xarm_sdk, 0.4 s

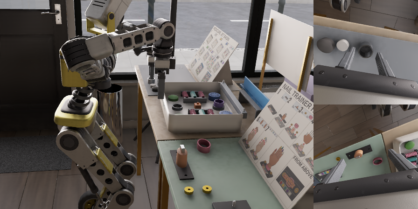R 295 -360 265, 0 0 -100, 0 100 0, 110. L 262 358 53, 0 0 -100, -9 100 0, 54. Base. Camera 260 -1531 740, 2 91 -42, 100 0 4
right.set_servo_cartesian([294.9, -359.6, 265.2, -179.9, 0.0, 180.0])
right.set_gripper_position(850)
left.set_servo_cartesian([261.9, 358.0, 52.8, 179.8, 0.1, -174.9])
left.set_gripper_position(419)
base.move(0.0, 0.0, 0.0)

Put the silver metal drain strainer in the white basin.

right.set_servo_cartesian([295.0, -359.5, 265.3, -179.9, 0.0, 180.0])
left.set_servo_cartesian([261.5, 357.4, 34.6, 180.0, 0.1, -174.9])
